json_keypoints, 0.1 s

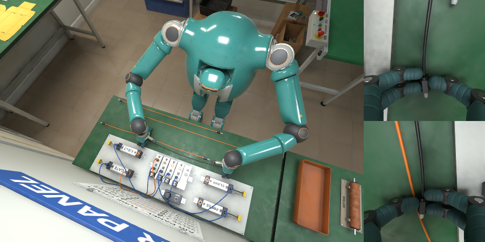R 469 -268 2, 0 -8 -100, 99 -13 1, 7, tips 0 -16 128, 12 8 129, -12 9 130. L 461 206 1, -1 7 -100, -98 -18 0, 7, tips 0 14 129, 12 -10 130, -12 -11 130. Base. Camera 651 75 955, -35 -19 -92, -36 93 -5
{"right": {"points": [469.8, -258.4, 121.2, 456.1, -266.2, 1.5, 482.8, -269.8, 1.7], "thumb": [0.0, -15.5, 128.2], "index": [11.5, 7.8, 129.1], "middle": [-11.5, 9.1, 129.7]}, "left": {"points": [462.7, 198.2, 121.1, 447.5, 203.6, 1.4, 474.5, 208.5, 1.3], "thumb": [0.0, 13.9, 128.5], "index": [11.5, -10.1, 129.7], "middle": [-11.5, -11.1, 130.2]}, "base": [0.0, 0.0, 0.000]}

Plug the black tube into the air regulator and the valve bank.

{"right": {"points": [469.7, -258.4, 127.3, 459.5, -266.7, 7.6, 479.3, -269.3, 7.7], "thumb": [0.0, -12.2, 127.5], "index": [11.5, 6.3, 129.1], "middle": [-11.5, 5.6, 128.8]}, "left": {"points": [462.7, 198.2, 127.1, 451.1, 204.3, 7.4, 470.8, 207.8, 7.3], "thumb": [0.0, 11.6, 127.6], "index": [11.5, -8.9, 129.4], "middle": [-11.5, -8.4, 129.1]}}
